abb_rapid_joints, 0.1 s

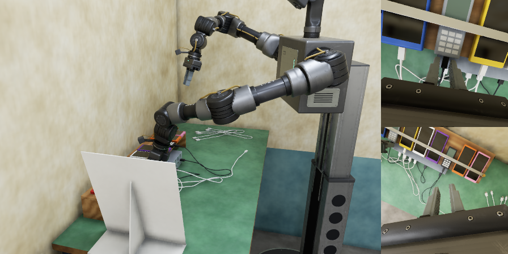R joints 118 37 -106 110 -72 7 141, 561 -233 424, 29 11 -95, 38 -93 0, 20. L joints 70 7 -84 41 -59 -19 100, 702 125 113, 30 -8 -95, -28 -96 0, 20. Torso joints 921. Base. Camera 543 1330 732, 0 -94 -33, -100 0 0
T_ROB_R: MoveAbsJ [117.5,37.5,-106.2,109.9,-71.8,6.7,141.2], vmax, fine, tool0;
T_ROB_R: g_MoveTo 19.7;
T_ROB_L: MoveAbsJ [70.2,7.1,-84.2,41.4,-58.6,-19.5,99.8], vmax, fine, tool0;
T_ROB_L: g_MoveTo 19.9;
Set_torso [921.5];
Set_base [0.0,0.0,0.0];

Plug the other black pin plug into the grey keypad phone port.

T_ROB_R: MoveAbsJ [117.4,37.6,-106.3,109.8,-71.7,6.6,141.0], vmax, fine, tool0;
T_ROB_L: MoveAbsJ [70.3,6.9,-84.1,41.2,-58.9,-19.4,99.8], vmax, fine, tool0;
T_ROB_L: g_MoveTo 21.7;
